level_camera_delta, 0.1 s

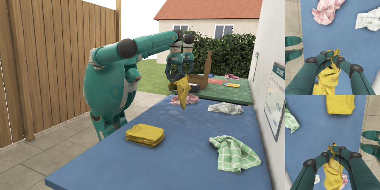R 181 190 1080, 1 100 0, -90 0 43, 0, tips 0 -6 146, 12 6 147, -12 6 147. L 311 194 1341, 2 100 1, 92 -2 -39, 0, tips 0 7 146, 12 -4 148, -12 -6 145. Base. Camera 1290, 1 26 97, 100 -4 0

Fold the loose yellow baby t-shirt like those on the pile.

R500469499500501500500t500527483i500480489m500479489 L505469503500505501500t500475485i500522488m500515493 B500500500
